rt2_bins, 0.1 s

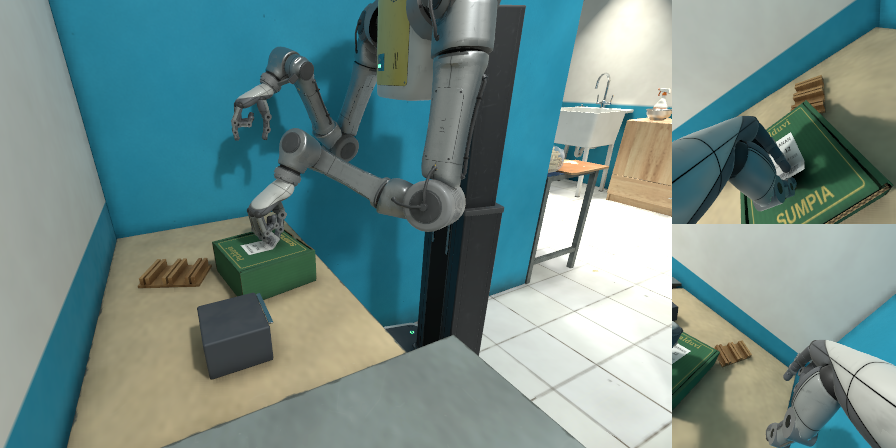R 480 -178 313, 9 2 -100, 96 26 9, 44, tips 12 10 134, 16 92 135, 7 47 81, -11 43 72. L 454 92 99, -9 -4 -99, -92 -39 10, 2, tips 16 -35 132, 18 -60 133, 7 -48 74, -11 -44 66. Base. Camera 454 915 467, -18 -91 -38, -98 21 -2

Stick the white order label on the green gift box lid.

0 128 128 128 128 128 128 148 128 128 128 128 128 128 128 128 128 128 128 128 127 127 128 128 128 128 253 128 130 128 128 127 129 128 128 130 128 128 129 128 128 128
